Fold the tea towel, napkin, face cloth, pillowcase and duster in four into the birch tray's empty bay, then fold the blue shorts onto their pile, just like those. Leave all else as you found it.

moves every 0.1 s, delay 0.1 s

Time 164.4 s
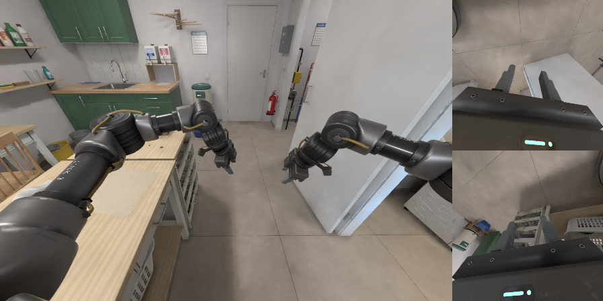C535 R562617362483591539476534409050e616554291 L509617376533591526523466591050e428554337

B563500500
B566500500
B569500499
B570500499
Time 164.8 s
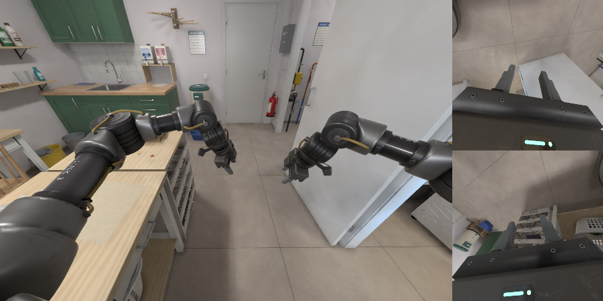C535 R562617362483591539476534409050e616554293 L509617376533591525523466591050e429554340

B572500499
B572500500
B573500500
B573500500
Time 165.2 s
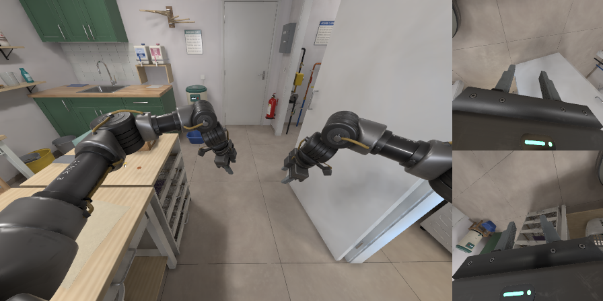C535 R562617362483591539476534409050e615554289 L509617376533591525523466591050e428554336

B574500500
B573500500
B570500499
B567500499
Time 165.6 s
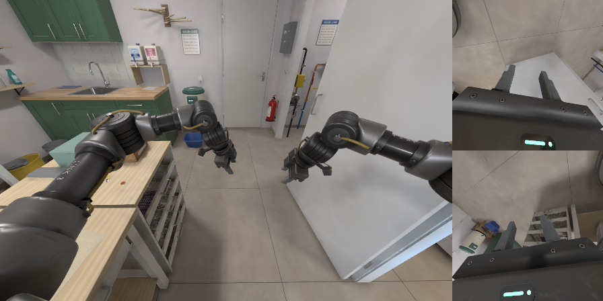C535 R562617362483591538476534409050e615554289 L509617376533591525523466591050e428554336

B565500499
B563500500
B559500500
B554500500
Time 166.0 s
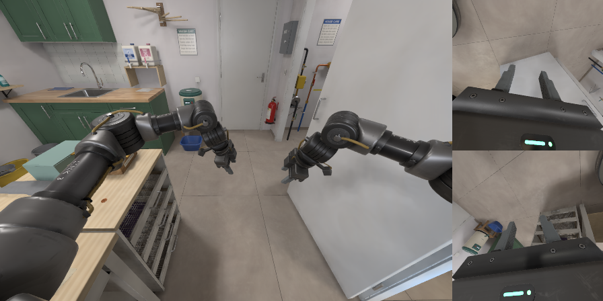C535 R562617362483591538476534409050e616554293 L509617376533591525523466591050e429554339

B550500500
B545500500
B541500500
B535500500
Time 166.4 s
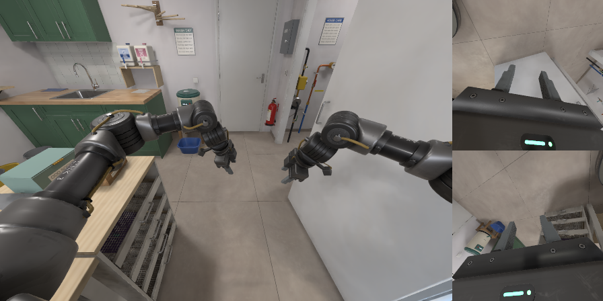C535 R562617362483591538476534409050e616554291 L509617376533591525523466591050e428554338

B529500500
B523500500
B517500499
B512500499
